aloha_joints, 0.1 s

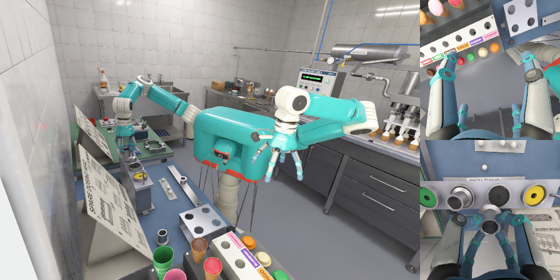R joints 119 85 -111 107 114 -79 18, 430 -366 268, 1 0 -100, 94 34 1, 29, tips 0 -22 123, 22 0 123, 0 21 123, -21 0 122. L joints 137 81 -107 101 -53 98 -47, 390 322 417, 0 0 -100, 0 -100 0, 126, tips 0 73 123, 73 0 123, 0 -73 123, -73 0 123. Torso joints 399. Base. Camera 987 439 736, -79 -48 -39, -55 83 8
[2.398, 1.420, -1.866, 1.771, -0.917, 1.718, -0.828, 1.00, 0.000, 0.073, 0.123, 0.073, 0.000, 0.123, 0.000, -0.073, 0.123, -0.073, 0.000, 0.123, 2.080, 1.476, -1.940, 1.875, 1.988, -1.386, 0.317, 0.23, 0.000, -0.022, 0.123, 0.022, 0.000, 0.123, 0.000, 0.021, 0.123, -0.021, 0.000, 0.122, 0.399, 0.000, 0.000, 0.000]

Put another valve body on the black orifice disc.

[2.398, 1.420, -1.866, 1.771, -0.917, 1.718, -0.827, 1.00, 0.000, 0.073, 0.123, 0.073, 0.000, 0.123, 0.000, -0.073, 0.123, -0.073, 0.000, 0.123, 2.124, 1.465, -1.904, 1.940, 2.022, -1.419, 0.408, 0.11, 0.000, -0.006, 0.115, -0.002, 0.000, 0.111, 0.000, -0.003, 0.110, 0.001, 0.000, 0.110, 0.399, 0.000, 0.000, 0.000]
